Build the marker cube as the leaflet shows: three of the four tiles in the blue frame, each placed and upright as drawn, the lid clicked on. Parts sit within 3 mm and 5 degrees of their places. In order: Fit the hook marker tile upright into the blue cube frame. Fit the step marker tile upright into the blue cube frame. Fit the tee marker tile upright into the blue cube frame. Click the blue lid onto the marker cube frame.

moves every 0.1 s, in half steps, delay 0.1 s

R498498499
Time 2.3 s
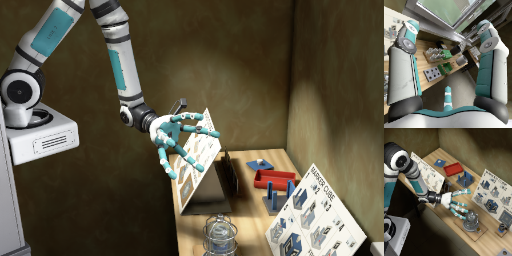C522 R495640558568514428427514433158t500410647i585472647m553573647r447573647l415472647e428532598

Ri502499499l498499499
Ri510497495l490497495
Ri519494489l481494489
Ri518494489l482494489
Ri516495489l484495489
Ri512496491l488496491
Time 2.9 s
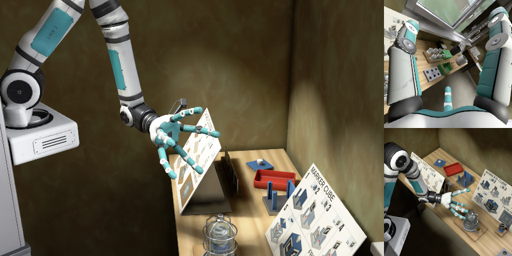C522 R495640558568514428427514433158t500410647i603466637m553573647r447573647l397466637e427532598

hold
hold
hold
B502500499
B507499496
B514498492
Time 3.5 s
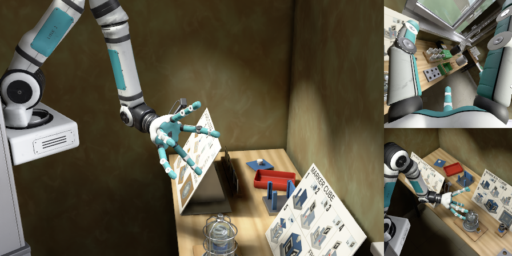C522 R495640558568514428427514433158t500410647i613463629m553573647r447573647l387463629e428532598

B521497488
B527496485
B533495481
B538494478
B542494475
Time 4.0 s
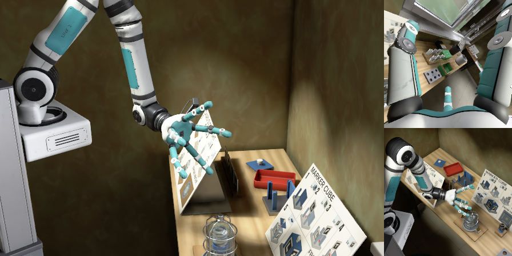C522 R503640558565514426424514436158t500410647i613463629m553573647r447573647l387463629e439532601

B546493473
B550492471
B552492470
B553492469
B553491469
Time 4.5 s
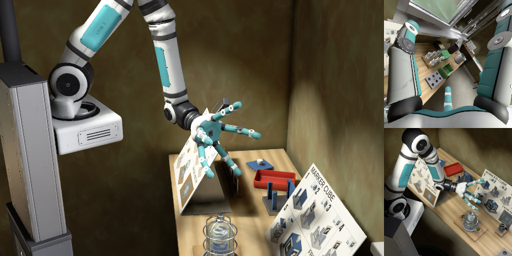C522 R524640556557514419418514445158t500410647i613463629m553573647r447573647l387463629e463532606

B552491470
B551492471
B549493472
B545493473
B541494476
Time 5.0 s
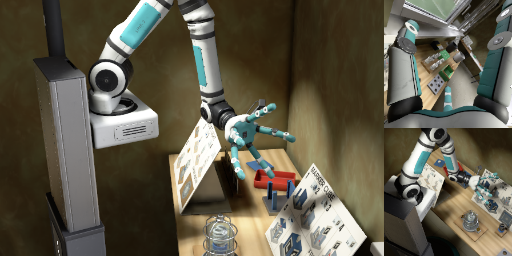C522 R543640553548514414413514454158t500410647i613463629m553573647r447573647l387463629e490532609

B536495479
B531495482
B525496485
B518497489
B511499494
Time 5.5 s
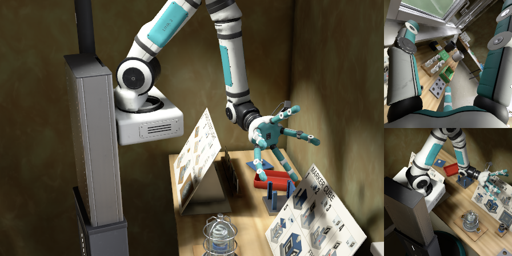C522 R558640548540514410409514461158t500410647i613463629m553573647r447573647l387463629e508532609

hold
hold
hold
hold
hold
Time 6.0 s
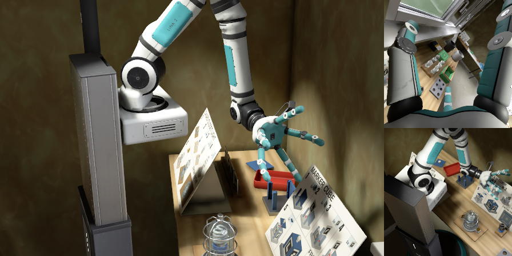C522 R560640547540514409408514462158t500410647i613463629m553573647r447573647l387463629e510532609

hold
hold
hold
R503502508504498500500t500504500m498497500r502497500
R509510519509496500500t500507500m496494500r504494500
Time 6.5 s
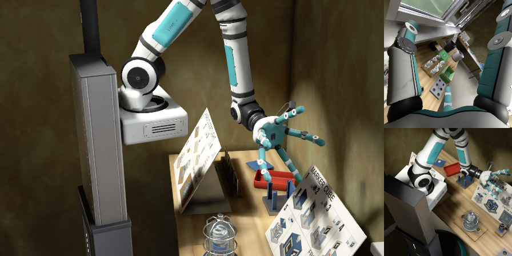C522 R560640548540514409408514462158t500410647i613463629m553573647r447573647l387463629e510532609

R514520535517494501500t500510500m494492500r506492500
R520530551522490504500t500510500m494492500r506492500
R525538569527488504500t500509500m494492500r506492500
R525544583532486502500t500507500m494492500r506492500
R524546591534486503500t500505500m494491500r506491500
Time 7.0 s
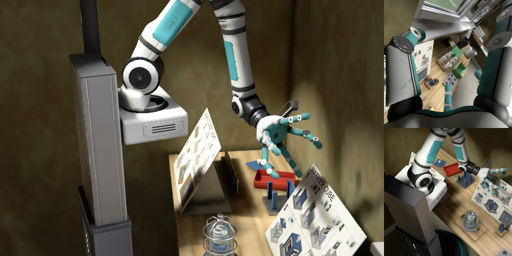C522 R566648561546532417411520458134t500425647i613463629m544561647r456561647l387463629e509531614

R518546594536488504500t500505500m494491500r506491500
R514544597536488504500t500506500m494491500r506491500
R510542597533488505500t500507500m493491500r507491500
R505540597533490505500t500508500m493491500r507491500
R500538599533490505500t500508500m493491500r507491500
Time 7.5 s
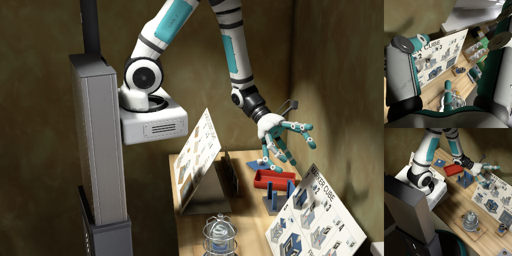C522 R570660585552554434415529456109t500433647i613463629m536549647r464549647l387463629e507529623

R495536599533492505500t500508500m493491500r507491500
R491536600532494506500t500508499m493491497r507491497
R488534601532494506500t500508500m493490493r507490493
R484534601532494506500t500509500m493490490r507490490
R480534599533496509500t500510500m494491489r506491489
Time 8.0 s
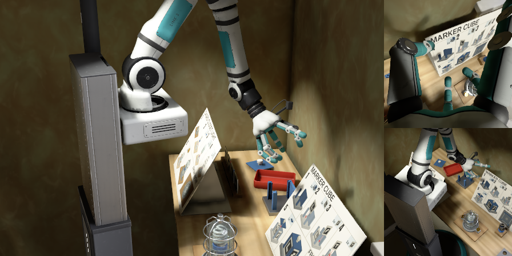C522 R569671614553572456416538461077t500446646i613463629m525534644r475534644l387463629e504529632

R478534598532498511500t500511495m494492492r506492492
R476534599531500510500t500512492m494492496r506492496
R474534598531502510500t500511488m494492498r506492498
R470534596530502512500t500510490m497495499r503495499
R469534594529502514500t500510494m497496500r503496500
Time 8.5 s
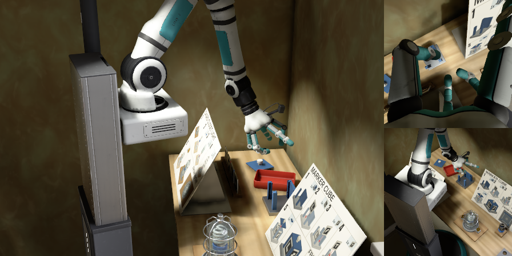C522 R563681642547586479413540471043t500464639i613463629m515521633r485521633l387463629e504531640

R469536594530504516500t500509498
R467540593528506520500t500507499
R467542593526506521500t500505500
R466544590526504521500m500499499r500499499
R465546589527504523500t500503498i499500501m498498498r502498498l501500501
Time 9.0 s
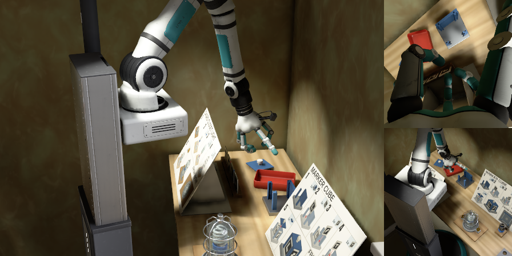C522 R554693671531595501406531485028t500477633i613463629m512517633r487517633l387463629e506536650

R465548588526504525500t500502500i500501500m500500499r500500499l500501500
R466550586525504527500i500501500l500501500
R465552583522502528500i500500499m501501501r499501501l500500499
R464554581521498530500i503499497l497499497
R463556573520496532500
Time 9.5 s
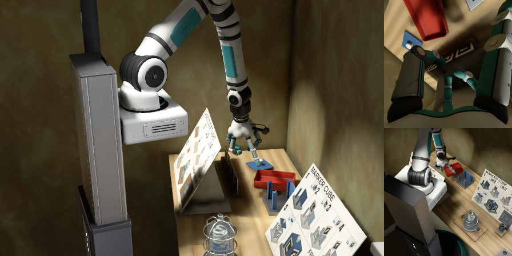C522 R543707696508597521401509493026t500479633i610465632m512517632r488517632l390465632e513548661

R470554559519496526500i504498496l496498496
R478548543515496520500
R487540523510498511500i502499498
R495530506506500505500i501500499l499500499
R499514497
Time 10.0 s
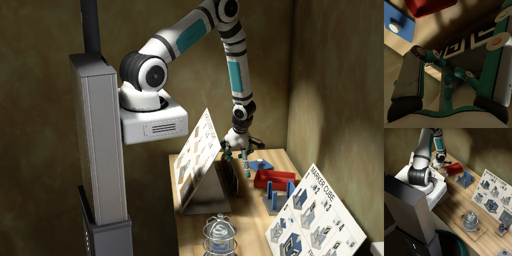C522 R536720709489594532401492490026t500479633i613463629m513517633r487517633l387463629e519563668

hold
R499498497
hold
hold
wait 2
R498496495
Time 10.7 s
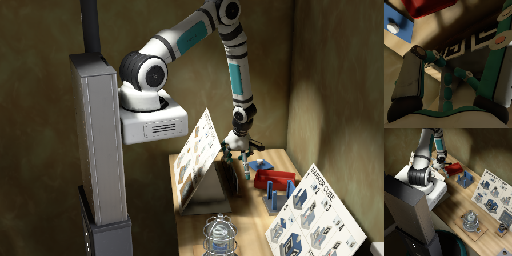C522 R537722709489594533401492490026t500479633i613463629m513517633r487517633l389464631e521565669

hold
hold
hold
R495508502500498500500
R491518505
R486528507500498500500m500499500r500499500
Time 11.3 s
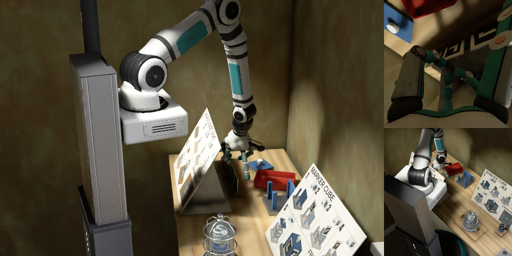C522 R536722709489594533401492489026t500479633i613463629m513517633r487517633l389464631e521566669

R486532507t500502500m499499500r501499500
R489532504t500502499i499500501m499499499r501499499l499499499
R495530502t500506496i496501504m497496497r503496497l501500501
R496528498t500502500i499500500m498498500r502498500l498499498
R499520497t500502499m498498499r502498499l499500499
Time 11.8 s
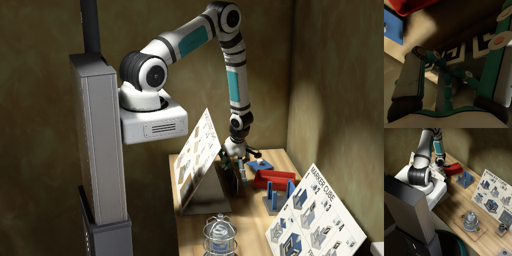C522 R534731711488594533401491489022t500482631i612464630m511516632r489516632l389464631e522573673

R499510497t500507496i499501501m496494496r504494496l502501501
Rt500499501i503499497m501500501r499501501l499500499
Rt500503499i502499498m498497499r502497499l501500501
Rt500497504i504498496m501502503r499502503l498499498
Rt500502502m499498502r501498502
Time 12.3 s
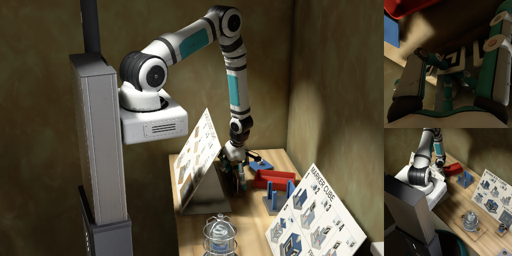C522 R534734711488594533401492489014t500485630i609465633m509512631r491513631l388464630e522576673

Rt500503502i504499496m498498502r502498502
Rt500504501m498497501r502497501l499500499
Rt500505500m497496500r503496500
Rt500505500m497496500r503496500
Rt500505500m496496500r503496500
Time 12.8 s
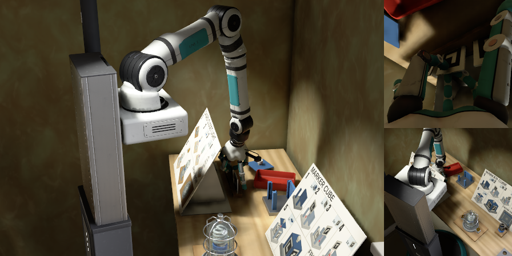C522 R534734711488594533401492489008t500489633i609464632m507510633r493510633l388463629e522576673

Rt500503497m498498497r502497497
Rt500509491i501500499m494493491r506492491l504501503
R499500497500498500500t500514485i498501502m491488486r509488486l506502505
R499498497t500516484i496501504m490487486r510487486l506502505
R496488498t500516485i495502504l506502505
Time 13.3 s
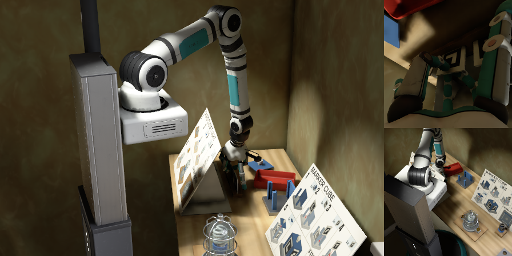C522 R534734711488594533401492488003t500492632i608465634m506508633r494508633l391464632e522576673

R496476498i495502504l506502505
R497468496i495502504l506502504
R497464496i495501503l506502504
R499464497i498500501l506502504
R499468497i499500500l507502504
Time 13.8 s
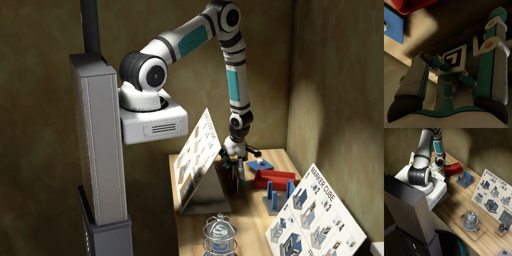C522 R534728711488594533401492488003t500492632i600468640m506508632r494508633l400467639e521571672

R501480498i497501502l507502504
Ri495502503l507502504
hold
R498498499
R499496497i498501501m491486487l502501501
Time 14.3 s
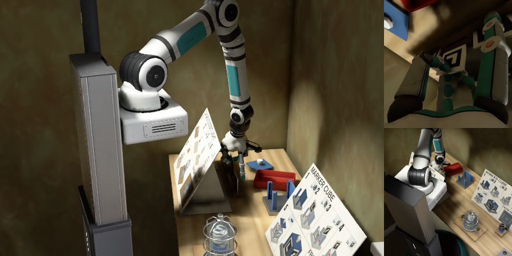C522 R534724711488594533401492488003t500492632i595469643m506508632r494508633l409470644e520567671

R508490497501502498500
R520480496501502494500t500516484i498501501
R537470491501502489500
R552464484500504487500i497501501
R567456474499506484500
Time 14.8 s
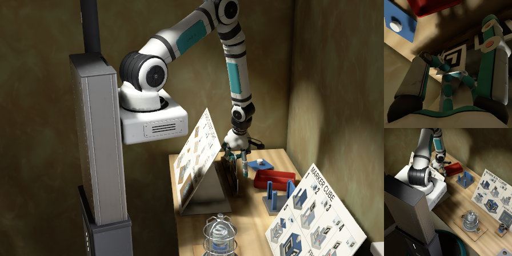C522 R538720710492594533401496489003t500492632i593470644m506508632r494508633l411471645e519564669

R575452462498506481500
R577454448495506482500i498500501
R570460436493506486500
R561470422493506490500
R550478413494504495500
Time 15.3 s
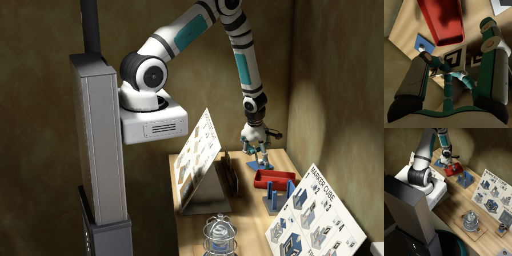C522 R558709699508595530401510494003t500492632i589471645m506508632r494508633l411471645e521555658

R532490403496502503500
R517500398499500511500
R505504394501496521500
R498502400503492526500
R499496413507492523500
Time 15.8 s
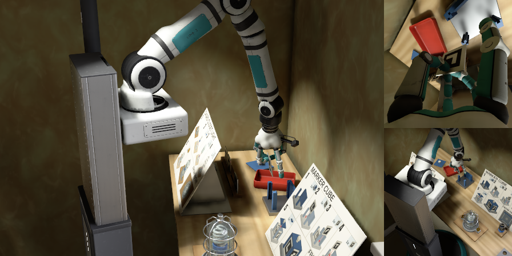C522 R566707676505596528400506495003t500492632i589471645m506508632r494508633l411471645e527553642

R503494433507494519500t500517484m492486488
R503504461504496511500
R500516487
R498512499
hold
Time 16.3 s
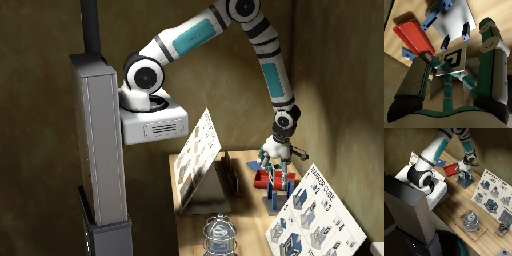C522 R566708659488594533401491489003t500492632i589471645m506508633r494508633l411471645e533557631

hold
R498498499
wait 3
R500498500
hold
R498500499
hold
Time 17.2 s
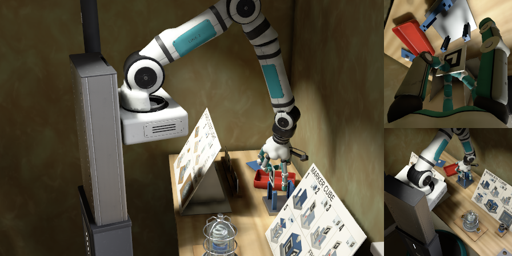C522 R566709660488594532401491490003t500492632i589471645m506508633r494508633l411471645e533557632

R498498499
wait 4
Rt500517482m493486488r509486487
R498500499
R500502500
R500506500
R501506498500498500500
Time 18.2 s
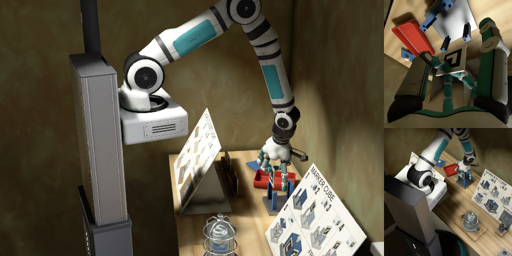C522 R566709660488594532401491490003t500492632i589471645m506508633r494508633l411471645e533558632

R503506499
R502506501
R499506502
R498504499
R499504497
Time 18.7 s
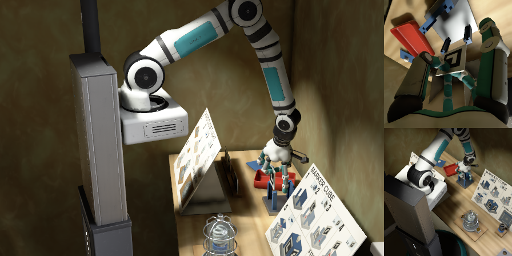C522 R567712660487594532401490489003t500492632i589471645m506508633r494508633l411471645e534560632

R499504497
R498506499
R498506499
R499508497
R499508497
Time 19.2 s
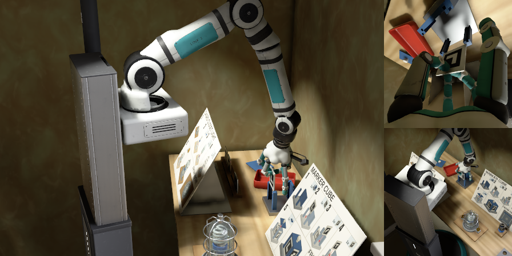C522 R567713660487594532401490489003t500492632i589471645m506508633r494508633l411471645e535561632

R498510499
R498510499m494486489r508486487
R498508499
R499508497
R499510497
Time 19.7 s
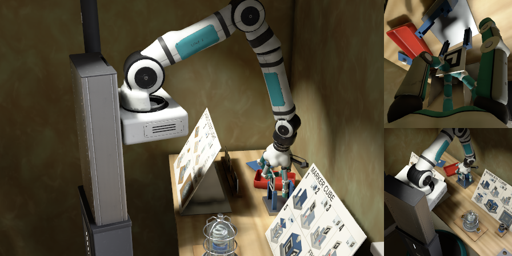C522 R567717660487594532401491489003t500492632i589471645m506508633r494508633l411471645e536563633

R498510499
R498510499
R498508499
R499508497
R498510499
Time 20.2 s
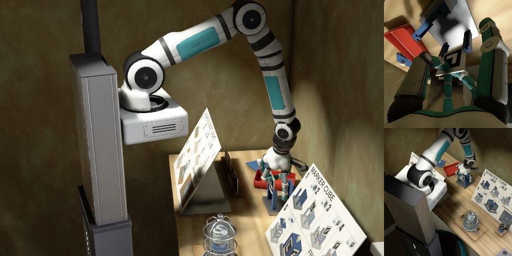C522 R567720660487594532401491489003t500492632i589471645m506508633r494508633l411471645e537566633

R498510499
R498510499
R499510497
R499510497
R499508497
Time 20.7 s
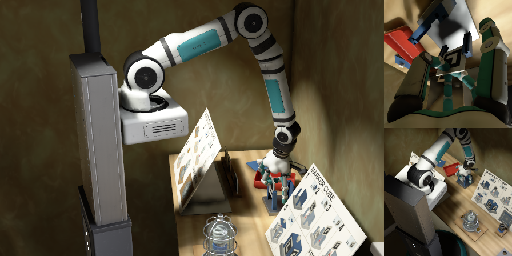C522 R567723660487594532401490489003t500492632i589471645m506508633r494508633l411471645e539569633

R498508499
R498510499
R498510499
R498510499
R498510499
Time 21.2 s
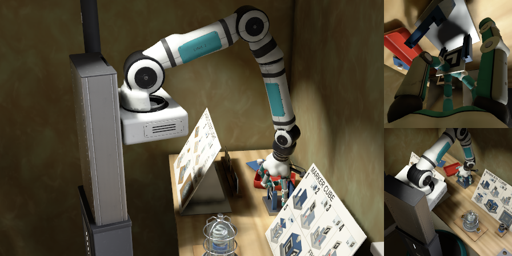C522 R567726660487594532401491489003t500492632i589471645m506508633r494508633l411471645e540571633

R499510497
R499508497t500518481m495486490
R498508499
R498510499
R498510499
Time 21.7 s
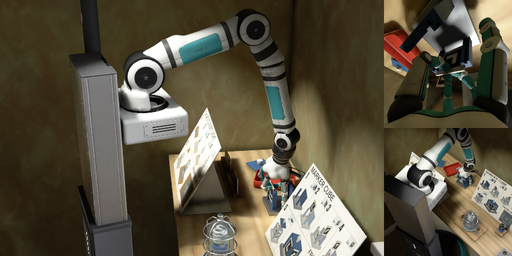C522 R567729660487594532401491489002t500492632i589471645m506508633r494508633l411471645e541574633

R499508497
R499504497
R498504499
R498504499
hold
